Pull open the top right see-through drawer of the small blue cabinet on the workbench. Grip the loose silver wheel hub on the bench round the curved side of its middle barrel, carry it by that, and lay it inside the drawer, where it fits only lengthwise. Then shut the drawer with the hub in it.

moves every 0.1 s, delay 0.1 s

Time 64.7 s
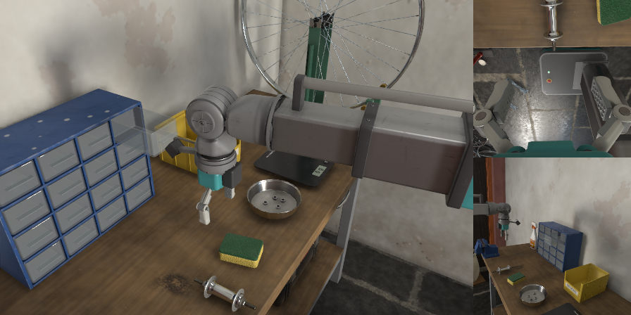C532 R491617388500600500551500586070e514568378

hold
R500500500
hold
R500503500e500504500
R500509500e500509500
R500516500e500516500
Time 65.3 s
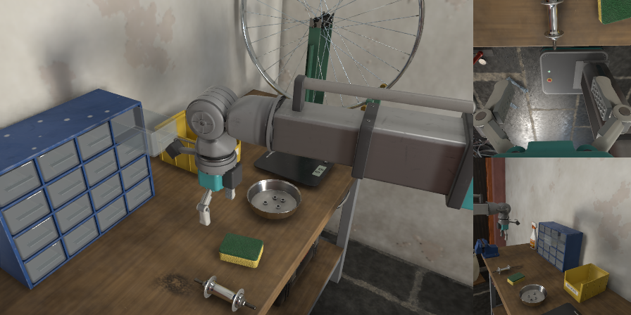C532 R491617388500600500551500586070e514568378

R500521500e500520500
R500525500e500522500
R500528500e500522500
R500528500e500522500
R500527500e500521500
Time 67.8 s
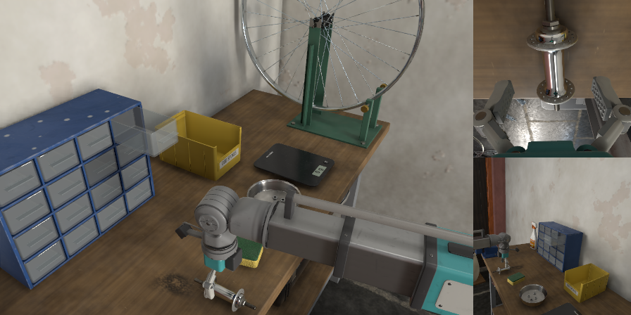C532 R491666388500600500551500586070e514617377

R500524500e500522500
R500519500e500520500
R500511500e500511500
hold
hold
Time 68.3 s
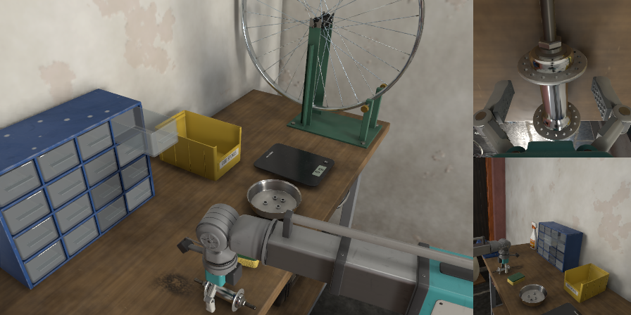C532 R491676388500600500551500586070e514627377

R500499500500500500460
R500499500500500500460
R500499500500500500460
R500500500500500500460
R499500500500500500460
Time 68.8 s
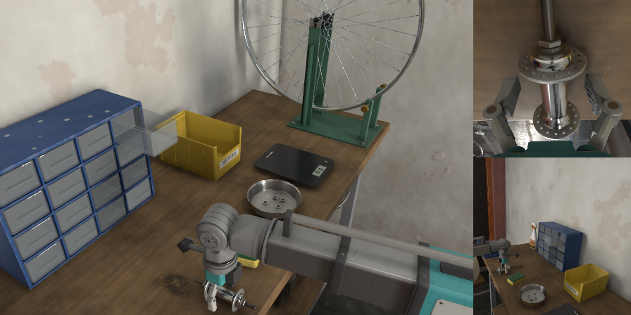C532 R491676388500600500551500586055e514627377

R499500500500500500460
R500500500500500500460
R501500500500500500468
hold
R500500500
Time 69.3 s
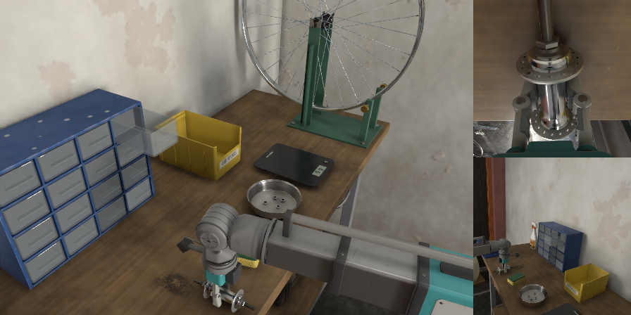C532 R491676388500600500551500586022e514627378

hold
hold
hold
R500497500
R500493500e500493499
R500489500e500489499
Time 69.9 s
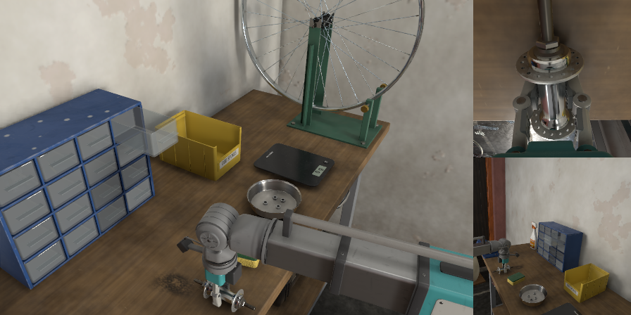C532 R491675388500600500551500586021e514626378

R500485499e500485500
R500480500e500481500
R500476500e500478500
R500474500e500478500
R500471500e500478500
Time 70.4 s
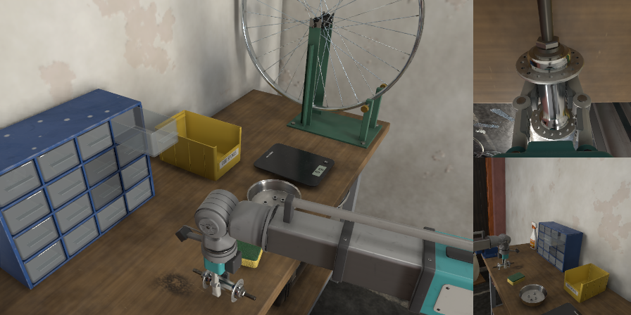C532 R491666388500600500551500586021e514617378

R500471500e500478500
R500470500e500479500
R500471500e500479500
R500471500e500478500
R500470500e501478500
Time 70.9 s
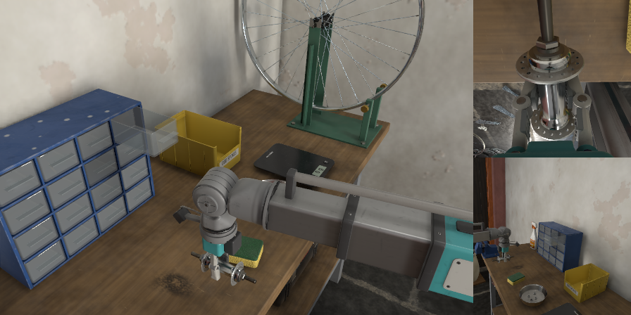C532 R491654388500600500551500586021e514605378

R500470499e501479499
R500470499e501478499
R501470500e501478500
R501470500e501478500
R500472500e500479500
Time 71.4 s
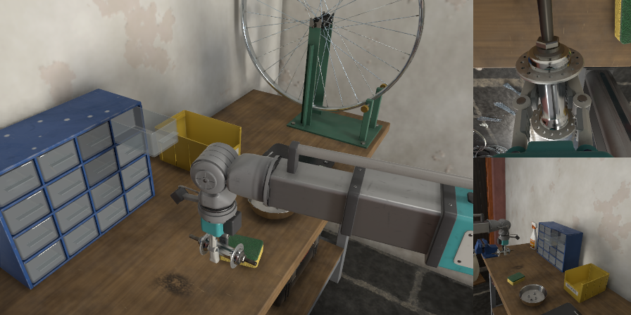C532 R491641388500600500551500586021e514592377

R500471500e500478500
R500470500e500479500
R500470500e500478500
R500471500e500479500
R500470500e500479500
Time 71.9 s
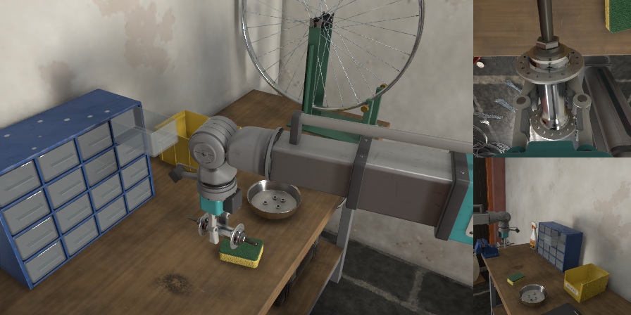C532 R491629388500600500551500586021e514580377

R500471500e500479500
R500471500e500478500
R500471500e500478500
R500471500e500478500
R500471500e500478500
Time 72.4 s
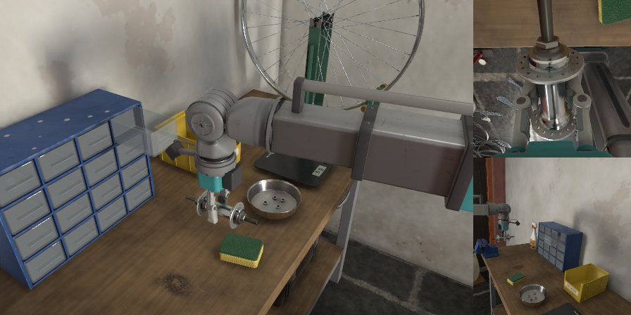C532 R491616388500600500551500586021e514567378

R500471500e500478500
R500473500e501478500
R501476499e501479499
R501482499e501483499
R500489500e500490500
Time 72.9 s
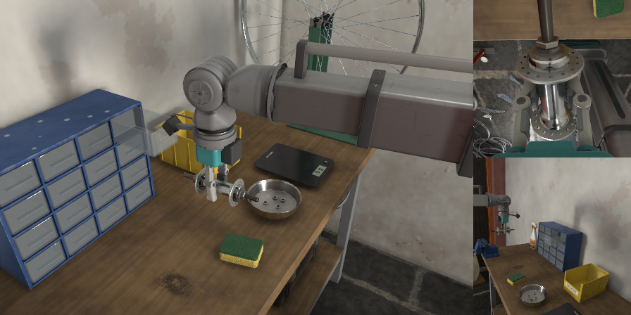C532 R491604388500600500551500586021e514555377

R499495500
hold
hold
R501500500
hold
hold
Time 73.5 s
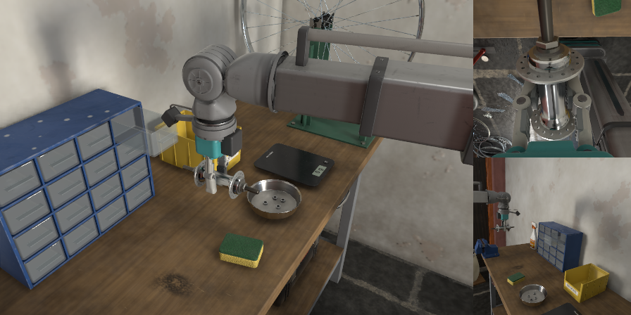C532 R491601388500600500551500586021e514552377

R494500509499498499500
R486500521499497498500
R478500533498496496500
R474500540498495495500
R471499544498494495500
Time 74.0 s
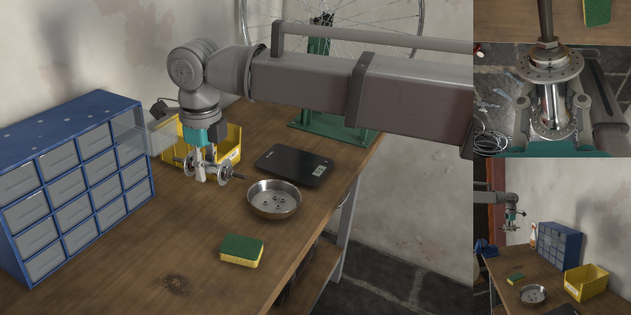C532 R484601399504600498547500588021e507552386

R471499546498494495500
R470499547498494494500
R470499547498494494500
R470498546498494494500
R470498546498494495500
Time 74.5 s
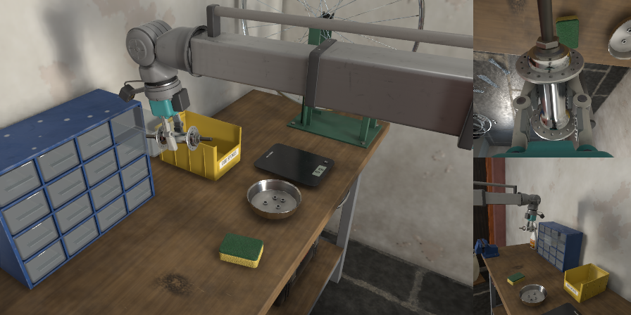C532 R468600425515599494536500593021e484552411

R470498546498493495500
R470498546498493494500
R471497545499494494500
R473497541499495495500
R479497532500496496500
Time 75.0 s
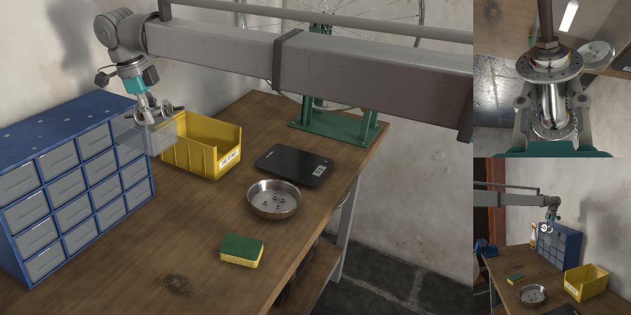C532 R452599450527596493525500597021e462552437

R486498522500497497500
R493498511
hold
R501499500
hold
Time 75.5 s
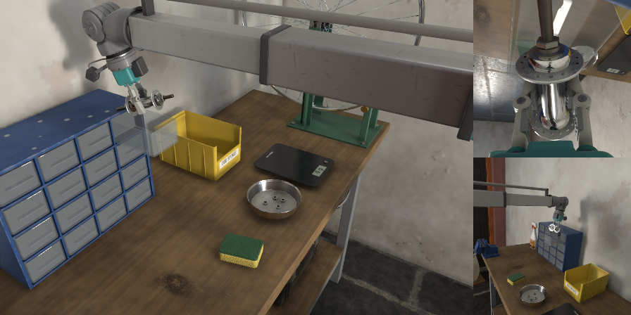C532 R447598459530595494521500598021e452552447

R500501500
R500505500e499506500
R500513499e500514500
R500520499e500519500
R500523500e500522500
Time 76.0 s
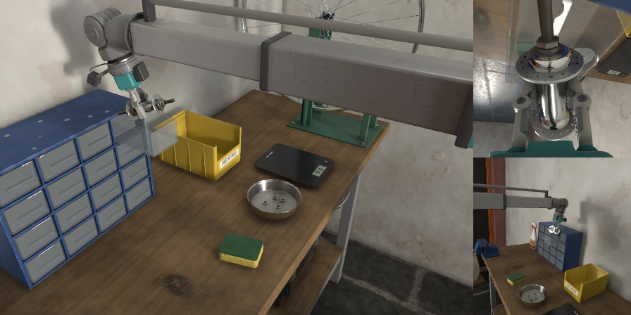C532 R447602459530595494521500598021e452555447

R500521500e499522501
R500514500e499515501
Re500506500
hold
hold
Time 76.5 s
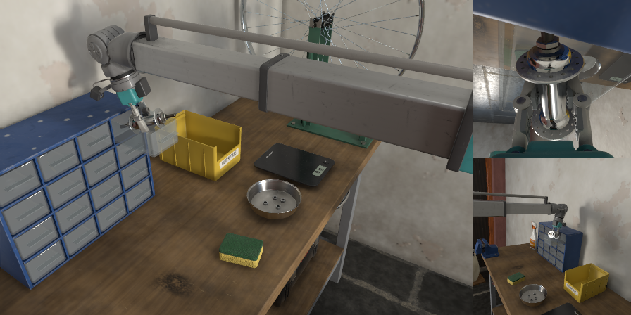C532 R447610459530595494521500598021e452564447

hold
R494500503500497500500
R489500506500495501500
R488502506500496504500
R490504505501496508500
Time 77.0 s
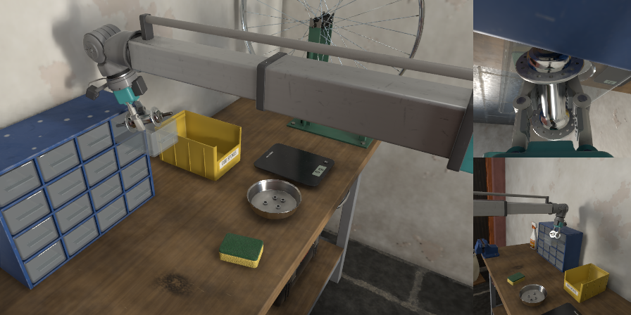C532 R444610460529596495517500599021e450563448

R495504503502498512500
R499504501502499515500
R500503500502500516500
R500501499502500514500
R500500499501500508500
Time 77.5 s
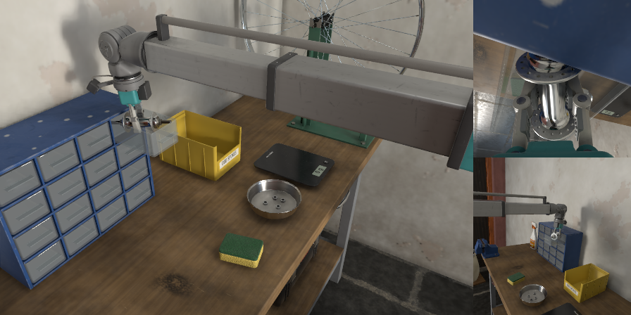C532 R442612462505600499514500599021e458563447

R500500500501500503500
hold
hold
hold
R500504499e500505500
R500511499e500512500
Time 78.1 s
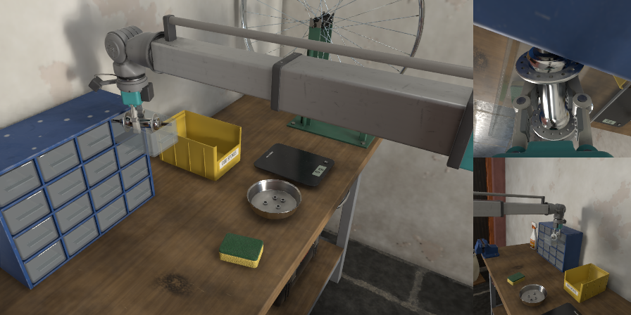C532 R442613461500600500514500599021e462563446

R500515500e500516501
R500512500e500513501
R500505500e500506501
Re500501500
hold
